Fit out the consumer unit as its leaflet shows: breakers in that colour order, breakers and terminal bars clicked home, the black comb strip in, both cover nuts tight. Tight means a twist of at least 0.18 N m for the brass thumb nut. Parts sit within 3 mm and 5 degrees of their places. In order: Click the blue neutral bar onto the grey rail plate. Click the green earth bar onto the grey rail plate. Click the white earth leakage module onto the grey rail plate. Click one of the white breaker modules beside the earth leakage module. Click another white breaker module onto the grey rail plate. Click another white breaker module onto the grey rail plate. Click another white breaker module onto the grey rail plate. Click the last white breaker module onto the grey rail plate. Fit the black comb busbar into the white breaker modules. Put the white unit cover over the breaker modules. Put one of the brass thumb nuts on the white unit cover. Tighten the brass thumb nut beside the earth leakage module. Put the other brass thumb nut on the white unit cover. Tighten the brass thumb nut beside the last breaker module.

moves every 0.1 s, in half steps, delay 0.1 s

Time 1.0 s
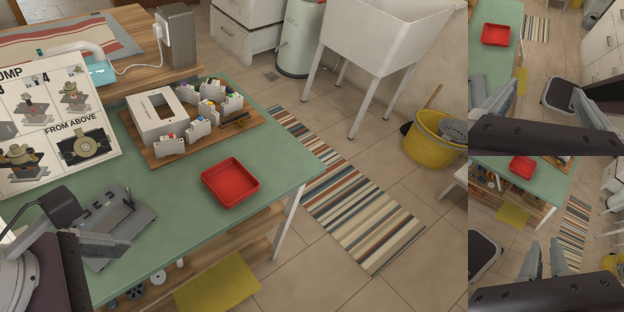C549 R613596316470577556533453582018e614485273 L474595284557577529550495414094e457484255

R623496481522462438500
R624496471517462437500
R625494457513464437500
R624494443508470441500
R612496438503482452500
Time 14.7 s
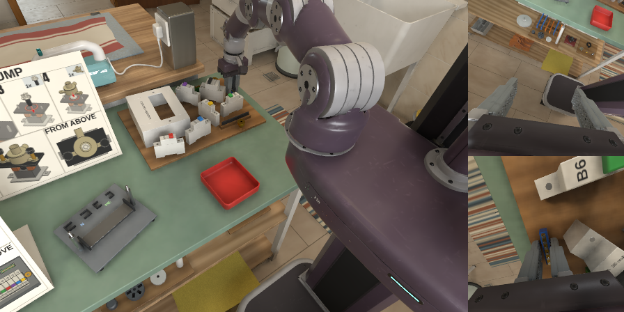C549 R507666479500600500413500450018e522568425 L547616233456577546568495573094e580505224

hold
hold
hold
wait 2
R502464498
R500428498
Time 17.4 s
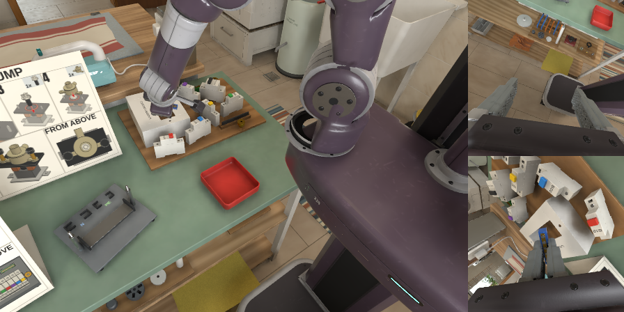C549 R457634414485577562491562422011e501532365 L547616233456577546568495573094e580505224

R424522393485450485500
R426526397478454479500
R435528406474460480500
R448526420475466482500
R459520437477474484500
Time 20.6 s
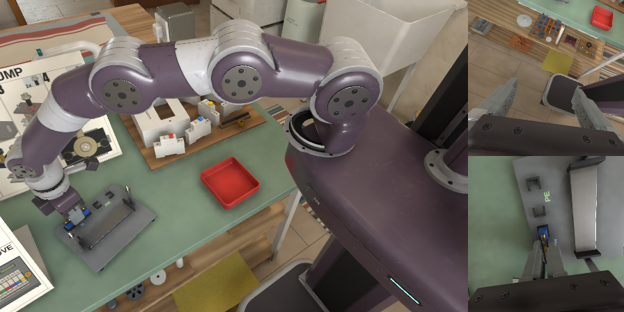C549 R411665344499600503580502441011e465563345 L547616233456577546568495573094e580505224

R502514502
R504510502
R504510502
hold
hold
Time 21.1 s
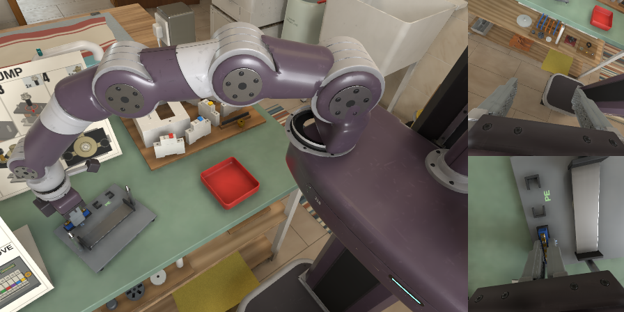C549 R411666344499600502580502441011e465565345 L547616233456577546568495573094e580505224

R504502502
R504496502
hold
R504494502
hold
hold
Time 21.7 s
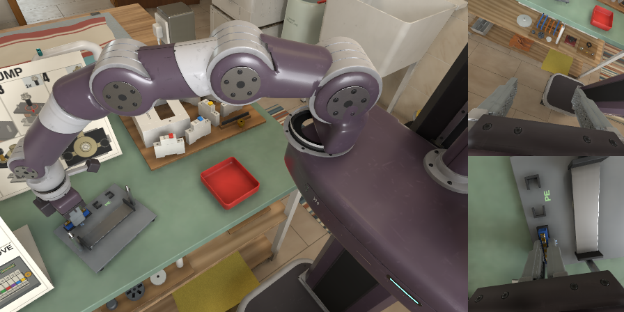C549 R411666344499600502580502441011e465564345 L547616233456577546568495573094e580505224

R504496502502500500514
R504498502502500500511
hold
R502498500
hold
hold
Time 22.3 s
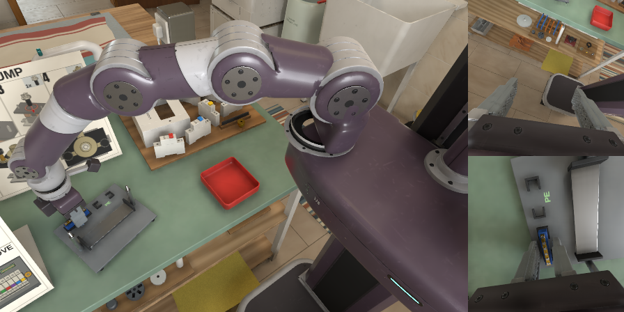C549 R411666344499600502580502441025e465564345 L547616233456577546568495573094e580505224

hold
hold
hold
hold
R502466502
R505432508502502502500
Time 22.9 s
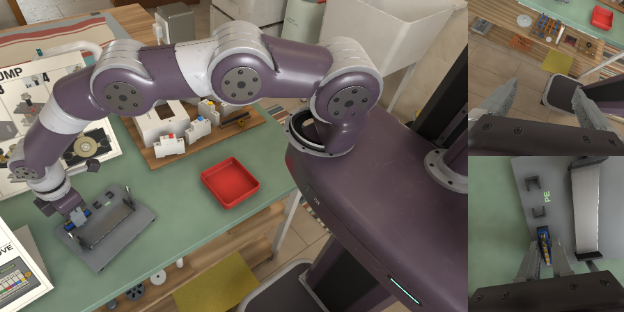C549 R411666344499600503580502441022e465564345 L547616233456577546568495573094e580505224

R519416535507512508500
R533418568511522513540
R540436587515528519500
R541456593520530523500
R534470578520528523500
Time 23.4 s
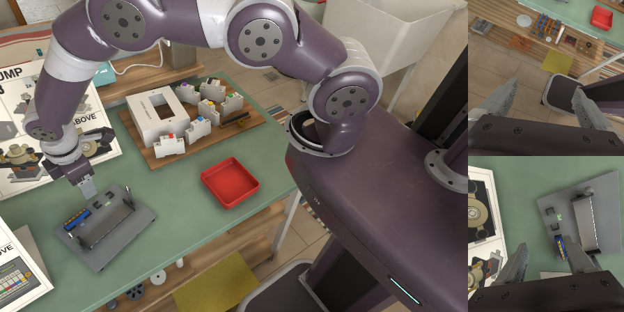C549 R418647359487598513568518429062e470540350 L547616233456577546568495573094e580505224

R526478560517522519500
R522482549515518515500
R521484545515516515500
R519484545515516517500
R521482547515518517500
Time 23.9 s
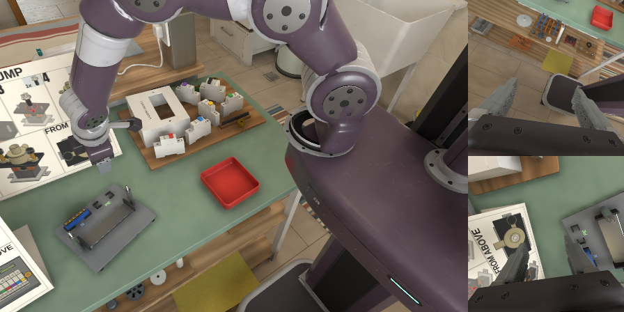C549 R423642374475592529549538422062e477532354 L547616233456577546568495573094e580505224

R526478556517522519500
R531476570522526521500
R543474589524536526500e543508515 Le500498500
R552470607524544530500e544510521 Le500500498
R556470614516546527500
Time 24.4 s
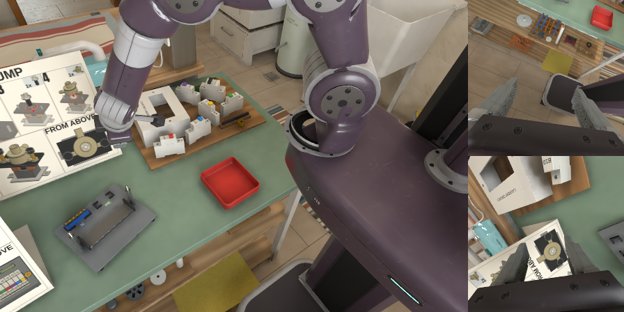C549 R432636394467579553517560422062e488533357 L547616233456577546568495573094e580505224

R561476616510548523500
R565482618504548522500
R565486616497548520500
R566492616489548519500
R566498612483546515500
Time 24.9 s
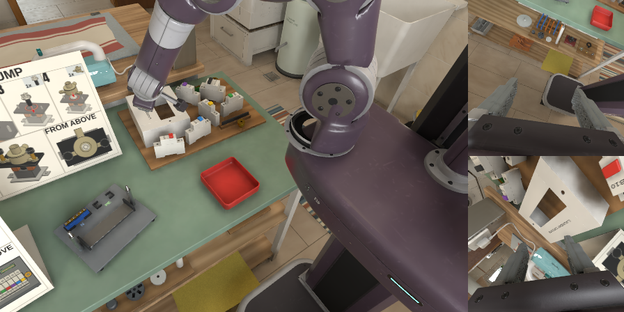C549 R448631425478571567470560426062e498535368 L547616233456577546568495573094e580505224

R564506608473544514500
R560510602465542515500
R550510585465534513500
R537506564471526510500
R527504546478518508500
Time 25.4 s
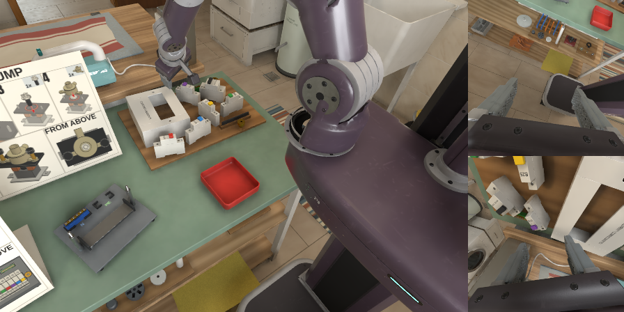C549 R463634452491586550438534430062e500532389 L547616233456577546568495573094e580505224

R523504534482514505500
R520504533484514505500
R523504536482514505500
R527504544480516505500
R532508554476518508500
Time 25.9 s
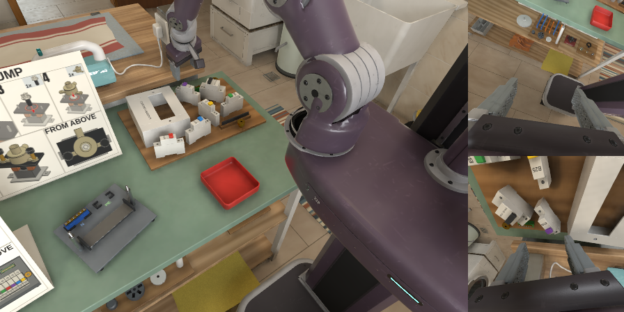C549 R469635463493593535427519435062e501530404 L547616233456577546568495573094e580505224

R539518571475522510500
R544528583475524512500
R535540568483520509500
R523544542492514505500
R511528517
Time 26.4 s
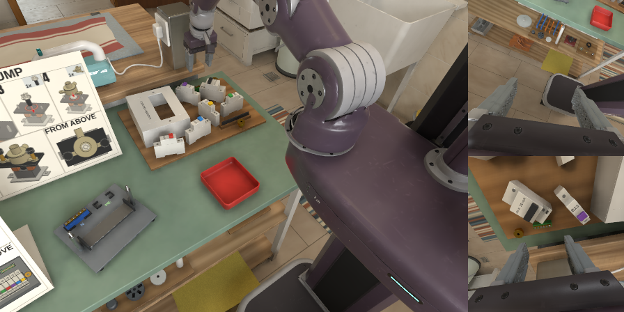C549 R478643481490598517415501448062e509546419 L547616233456577546568495573094e580505224

R504508504502502502500
hold
hold
hold
hold
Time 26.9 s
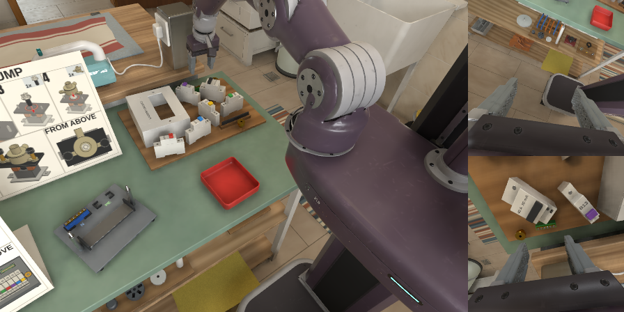C549 R479646483490598517414500449062e510551420 L547616233456577546568495573094e580505224

R498498498
hold
hold
hold
R502514498
R502532500
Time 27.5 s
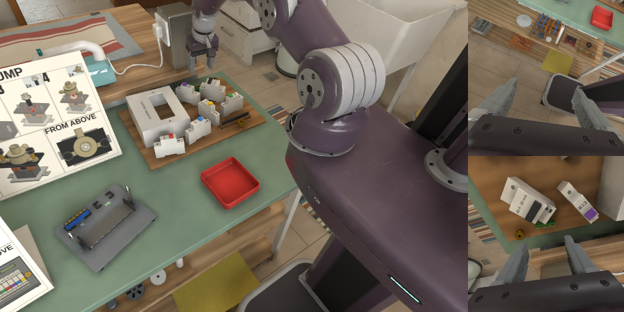C549 R479646483490598517414500449062e510551420 L547616233456577546568495573094e580505224

R500546500
R500554498500502500500
R502554498
R502548498
R502538498
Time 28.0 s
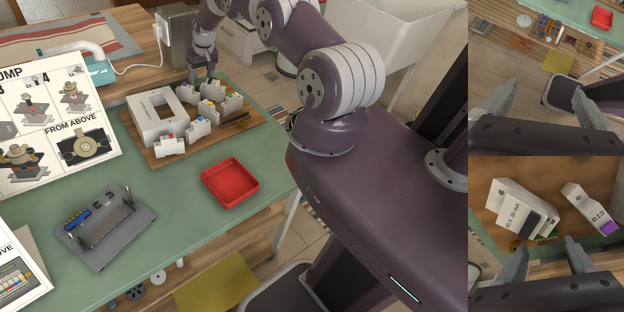C549 R479659483490598517413500450062e509563421 L547616233456577546568495573094e580505224

R502528498
R500514498
hold
hold
R502498500500500500460
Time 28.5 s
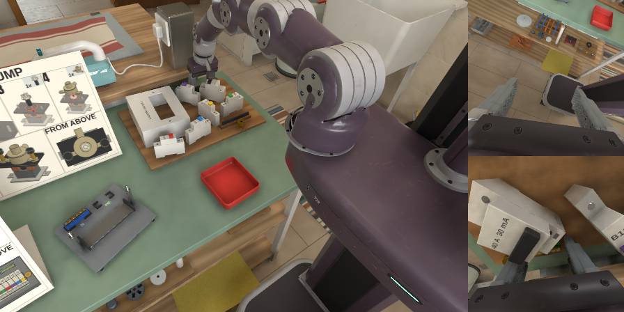C549 R479665483490598517413500450062e509569421 L547616233456577546568495573094e580505224

R502498500500500500460
R502498500500500500460
R502496498500500500490
R502496498500500500490
R500496498500500500490
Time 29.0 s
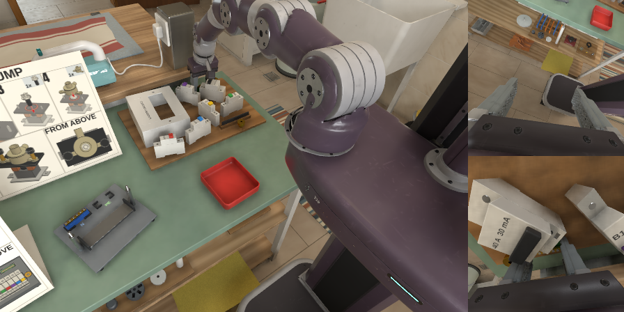C549 R479666483490598517413500450047e509570421 L547616233456577546568495573094e580505224

hold
hold
R502498500
hold
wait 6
R502464498
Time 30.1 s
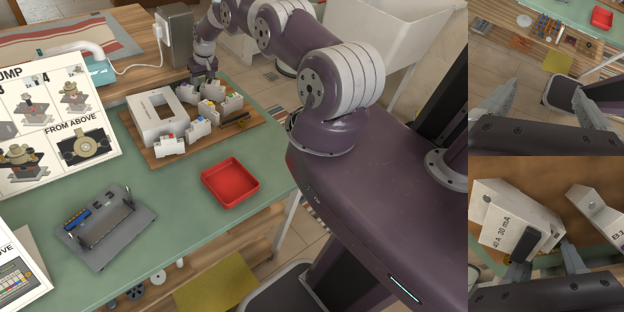C549 R479665483490598517413500450047e509570421 L547616233456577546568495573094e580505224

R500428496502500500500
R495398488508500497500
R486388479514502495500
R473400462522502494500
R462424449527498492500
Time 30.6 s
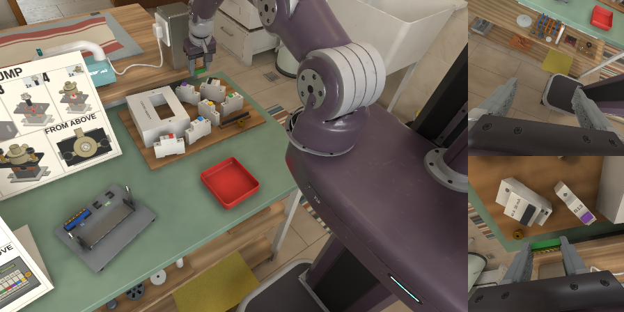C549 R476644480492596526413506451047e508548418 L547616233456577546568495573094e580505224

R460452449528496494500
R463472457524496496500
R469484462520496499500
R474490468518498499500
R474494468518498499500
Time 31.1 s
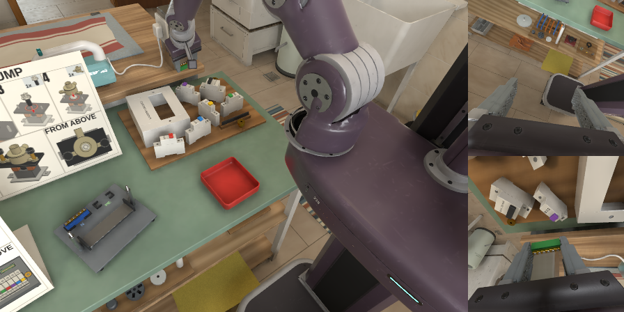C549 R467634468494588547415520451047e501533404 L547616233456577546568495573094e580505224

R473496466520496501500
R467496460524496502500e488514451 Le500500498
R460498451528496502500
R447502432532494506500
R436504414533490510500
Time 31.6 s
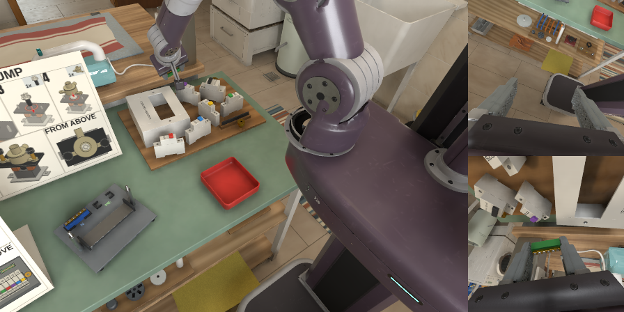C549 R457634457491576565416529454047e497537391 L547616233456577546568495573094e580505224

R433506401525488512500
R436508394513486513500
R442510390505486512500
R448512385497486512500
R451514383487484509500
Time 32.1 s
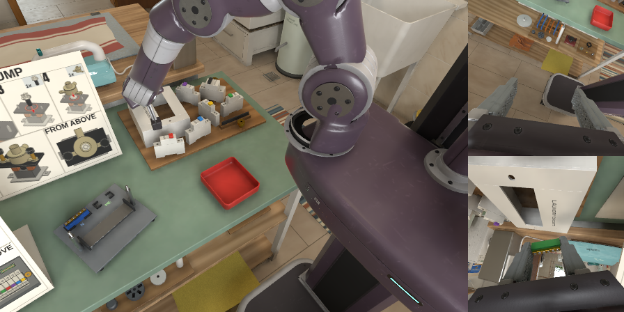C549 R439636428475563574418528449047e493545371 L547616233456577546568495573094e580505224

R457516379476484504500
R465518374466484496500
R469518370457484491500
R473518376455484485500
R478516385457484481500
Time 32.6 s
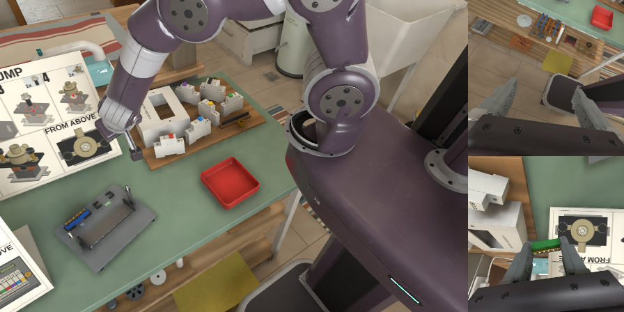C549 R428641393467580550427513433047e490540358 L547616233456577546568495573094e580505224

R483514405463486483500
R487514425471490486500
R489516437477490488500
R492522440479490487500
R492540438481492487500
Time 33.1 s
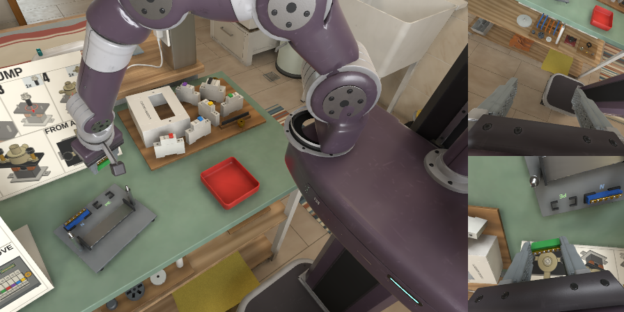C549 R424646371476594524437504423047e479534354 L547616233456577546568495573094e580505224

R490560439481492487500
R493566456487496491500
R496560478492498497500
R500534494
R502510502
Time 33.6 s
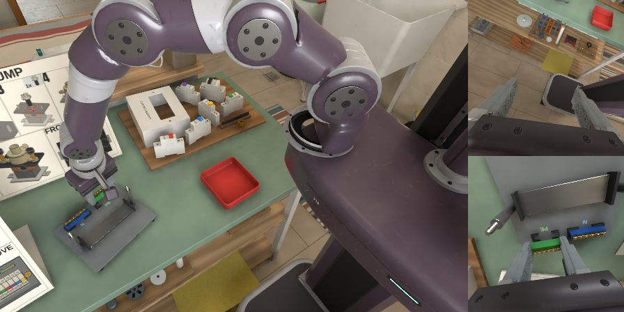C549 R423662359485598512441501420047e470546351 L547616233456577546568495573094e580505224

hold
hold
hold
hold
hold
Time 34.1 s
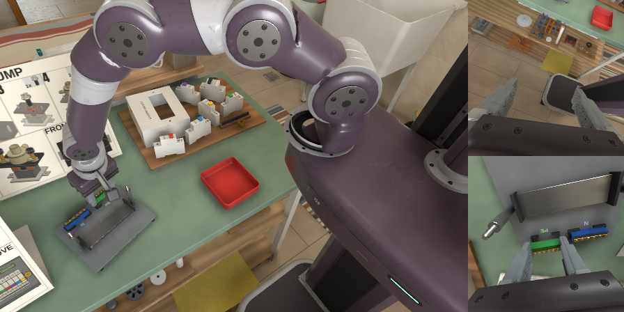C549 R423662359484598512441500420047e470547351 L547616233456577546568495573094e580505224

R502498502
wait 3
R500506500500502500500
R500512500
R500514500
R502514500
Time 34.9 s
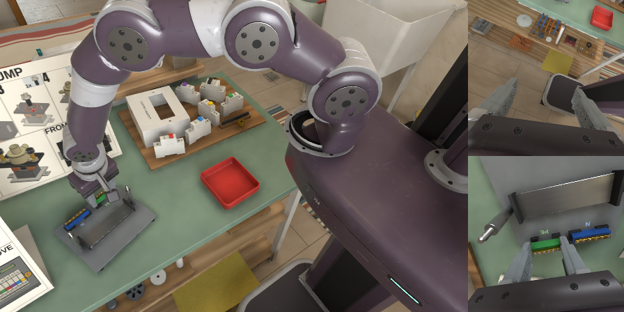C549 R422664359484598512440500420047e469549351 L547616233456577546568495573094e580505224

R502514502500500502500
R502512502
R502508500
hold
hold
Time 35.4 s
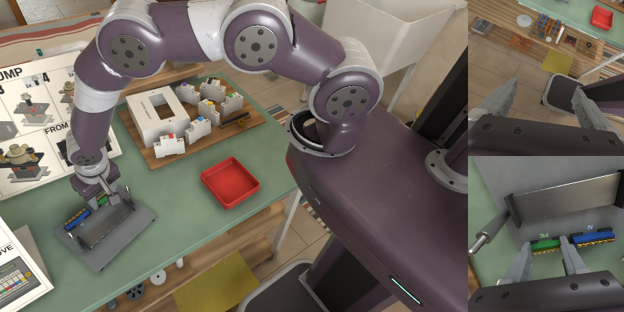C549 R422666359483598512440499420047e469551351 L547616233456577546568495573094e580505224

R502502500
R502496500
hold
hold
hold
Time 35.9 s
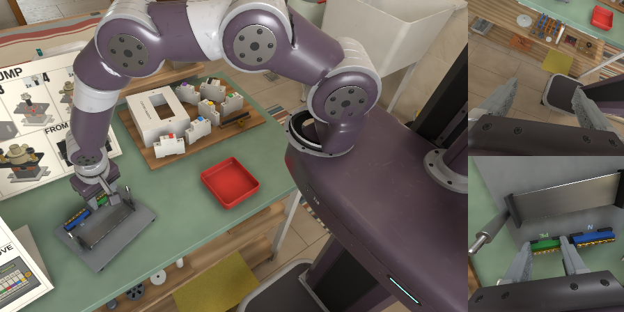C549 R422666359483598512440499420047e469551351 L547616233456577546568495573094e580505224

R502498500500500500514
R502498500500500500511
hold
hold
hold
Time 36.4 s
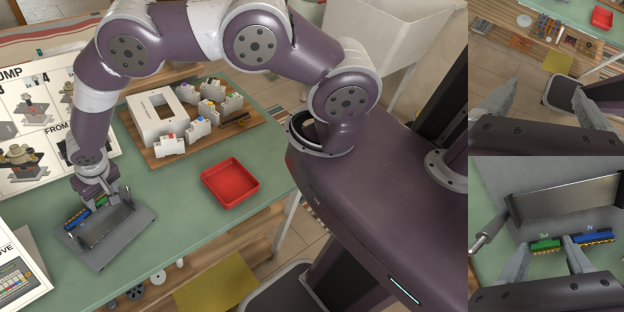C549 R422666359483598512440499420058e469551351 L547616233456577546568495573094e580505224

R502464502
R502428506502502500504
R510412525506508506500
R515416547511512509500
R518438557515514511500e529450512
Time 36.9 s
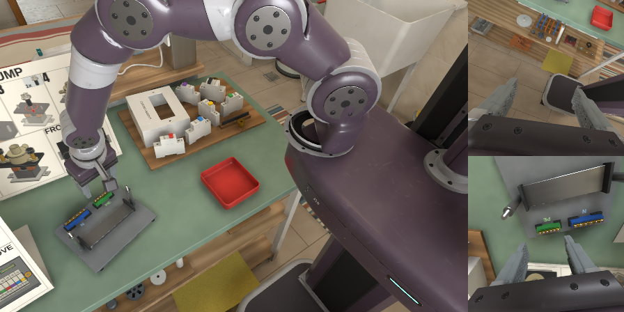C549 R423652363481597515437500422062e472540352 L547616233456577546568495573094e580505224

R516460557517514511500e527472510 Le500500498
R516476557517514513500e529490510 Le500500496
R518482561519516515500
R523484575525520516500
R529482594531524518500
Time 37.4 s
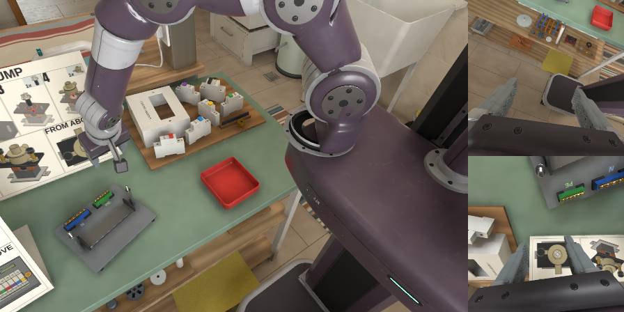C549 R427643379472590533427503432062e481533355 L547616233456577546568495573094e580505224

R536482614538528521500
R543480627540532521500
R552482631531536516500
R559484626521536509500
R567486621508534503500
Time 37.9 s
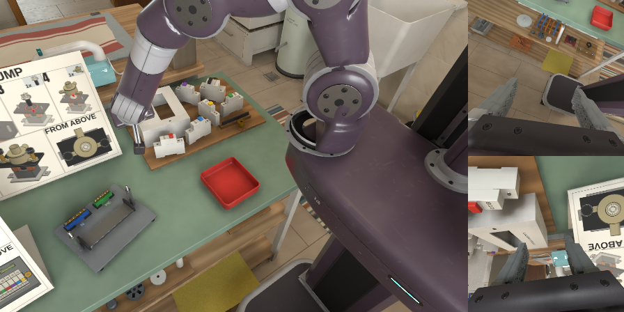C549 R438639411474572565410506457062e491540362 L547616233456577546568495573094e580505224

R573486617498534500500
R580488609486534497500
R583490600476534496500
R576492585468530496500
R567496567464526499500
